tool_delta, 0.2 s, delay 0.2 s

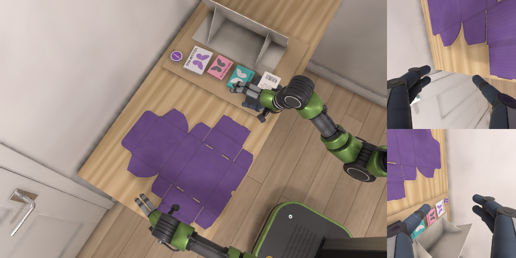R 159 1023 481, -77 51 38, -46 -86 23, 80, tips 0 -49 146, 12 48 147, -12 48 147. L -180 1227 129, -54 64 54, 38 76 -52, 79, tips 0 49 146, 12 -47 147, -12 -47 147. Base. Camera 2144, 0 94 33, 100 0 0

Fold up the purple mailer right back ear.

R500493504500500500501t500500500i500501500m500501500 L500506505500500500501t500501500i500500500m500500500 B500500500
